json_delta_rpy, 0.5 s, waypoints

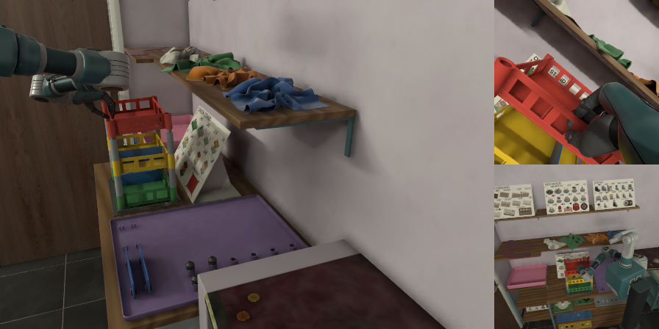R 486 140 319, 51 -12 -85, 83 -18 52, 0, tips 16 37 124, 22 53 125, 5 50 125, -12 47 122, -27 61 109. Base. Camera -66 -1144 679, 64 67 -38, 73 -69 1

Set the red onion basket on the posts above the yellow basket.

{"arm": {"position": {"x": 1.5, "y": -1.4, "z": -9.5}, "rotation": {"roll": 0.8, "pitch": 1.1, "yaw": 0.0}, "thumb": {"thumb_x": -0.7, "thumb_y": 15.0, "thumb_z": -5.2}, "index": {"index_x": -1.2, "index_y": -9.8, "index_z": -3.9}, "middle": {"middle_x": 0.1, "middle_y": -4.0, "middle_z": -2.1}, "ring": {"ring_x": 0.0, "ring_y": -0.2, "ring_z": -0.1}, "little": {"little_x": 0.7, "little_y": -2.1, "little_z": -0.8}}}
